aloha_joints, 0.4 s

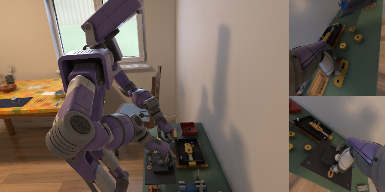R joints 18 82 -48 142 7 -59 82, 301 -260 88, 0 0 -100, 100 -3 0, 55, tips 15 12 124, 24 82 125, 6 82 125, -11 43 56. L joints 35 33 -60 115 20 -58 20, 342 8 3, 0 0 -100, -69 72 0, 9, tips 18 -30 106, 18 -64 108, 6 -43 74, -10 -40 66. Torso joints 493. Base. Camera 266 -961 686, -2 92 -38, 100 -1 -6
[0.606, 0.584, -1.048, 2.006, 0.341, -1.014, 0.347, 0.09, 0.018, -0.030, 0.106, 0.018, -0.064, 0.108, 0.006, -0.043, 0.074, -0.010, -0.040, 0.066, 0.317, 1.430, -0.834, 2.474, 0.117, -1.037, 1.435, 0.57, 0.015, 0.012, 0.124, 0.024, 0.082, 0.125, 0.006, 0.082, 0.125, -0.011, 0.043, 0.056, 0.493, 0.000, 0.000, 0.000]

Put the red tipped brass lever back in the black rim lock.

[0.601, 0.583, -1.050, 1.994, 0.337, -1.000, 0.344, 0.00, 0.017, -0.035, 0.106, 0.019, -0.055, 0.107, 0.006, -0.043, 0.074, -0.010, -0.041, 0.066, 0.319, 1.433, -0.832, 2.479, 0.121, -1.040, 1.434, 0.42, 0.018, 0.053, 0.112, 0.023, 0.062, 0.122, 0.006, 0.060, 0.119, -0.011, 0.043, 0.056, 0.493, 0.000, 0.000, 0.000]
